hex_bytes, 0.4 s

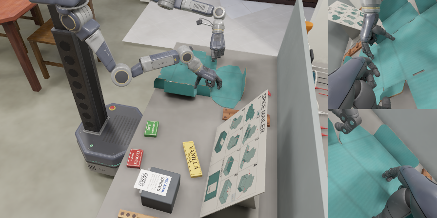R 207 927 1064, 4 100 -1, 100 -4 -1, 96, tips 15 -12 123, 24 106 124, 6 105 125, -10 40 66, -21 39 59. L 252 888 1242, 0 100 -8, 12 8 99, 30, tips 16 -15 107, 16 -78 107, 6 -43 74, -10 -40 66, -21 -39 59. Base. Camera 942, -1 72 70, 100 1 0

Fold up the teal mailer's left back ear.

7F67FB7FF80080080018180080080080080080080680E8028008008008008008008645377C4AE67EC7FABA58008008008008008008008008008008008008008008008007FD7FC
